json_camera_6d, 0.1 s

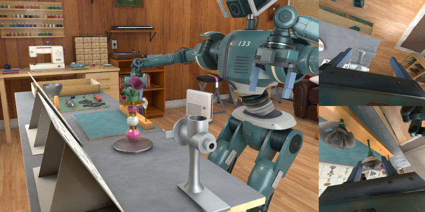R -130 -35 1580, -5 90 -42, 100 2 -6, 55. L 319 -45 896, -17 98 14, 51 21 -83, 110. Base. Camera 467, 0 -97 -25
{"right": {"position": [-0.130, -0.035, 1.580], "rotation": [0.044, 0.426, 0.904, 0.998, 0.024, -0.060], "gripper": 0.055}, "left": {"position": [0.319, -0.045, 0.896], "rotation": [0.842, 0.070, 0.534, 0.511, 0.211, -0.833], "gripper": 0.110}, "base": [0.000, 0.000, 0.000]}

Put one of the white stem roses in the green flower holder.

{"right": {"position": [-0.121, -0.076, 1.549], "rotation": [-0.071, 0.370, 0.926, 0.996, -0.017, 0.083], "gripper": 0.045}, "left": {"position": [0.319, -0.045, 0.896], "rotation": [0.842, 0.070, 0.534, 0.511, 0.211, -0.833], "gripper": 0.110}, "base": [0.000, 0.000, 0.000]}
